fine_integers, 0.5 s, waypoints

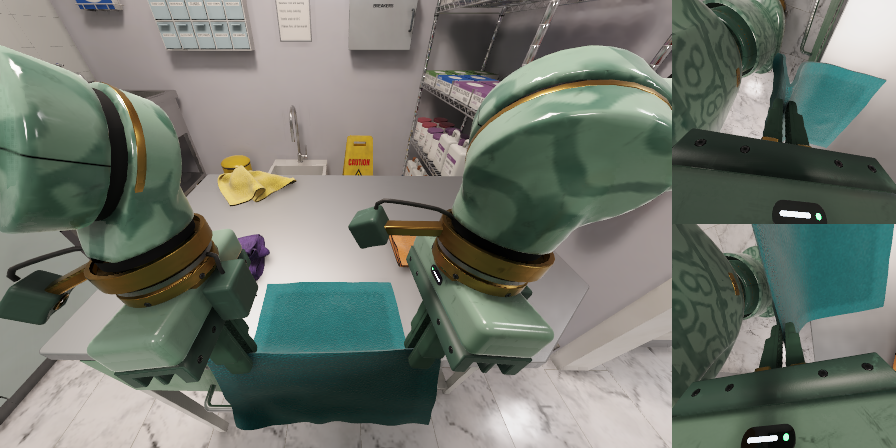R 321 -87 970, -13 15 -98, 99 1 -13, 6. L 317 98 970, -11 -17 -98, 99 1 -12, 6. Base. Head 0 40. Camera 225 0 1222, 77 0 -64, 0 -100 0
32141,-8744,96956,-20786,-20864,-183,619,31650,9814,96990,21544,22047,-3159,593,0,0,0,-4,6966

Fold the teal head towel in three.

37036,-8838,96602,-20233,-20080,924,746,36520,9846,96629,21736,22428,-4435,735,20,6,1,5,6967
